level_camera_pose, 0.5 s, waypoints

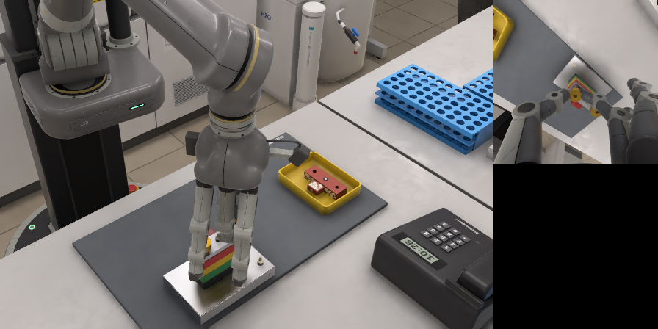R -10 638 624, 1 100 0, -20 0 -98, 18, tips 0 -22 175, 30 99 174, 0 19 178, -30 105 172. Base. Camera 769, 1 65 76, 100 -2 0
R498660406501600500480500402018t500500500i500500500m500500500r500500500 B500500500

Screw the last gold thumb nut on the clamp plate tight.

R498659406501600500511500401029t500495500i500505497m500505500r500501499
